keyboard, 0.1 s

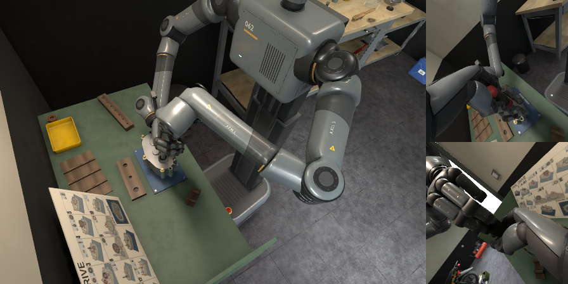R -34 718 485, 93 -1 -37, -37 1 -93, 4, tips 17 37 123, 24 57 125, 6 57 125, -14 57 121. L -61 667 495, 0 100 0, 37 0 -93, 24, tips 17 -28 123, 25 -69 125, 6 -67 124, -14 -42 56. Base. Camera 1807, 8 82 57, 99 -10 0

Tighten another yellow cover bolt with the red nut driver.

R> x1 L> f1 w1 q5 thumb 0 2 0 index 0 -2 0 middle 0 -2 0
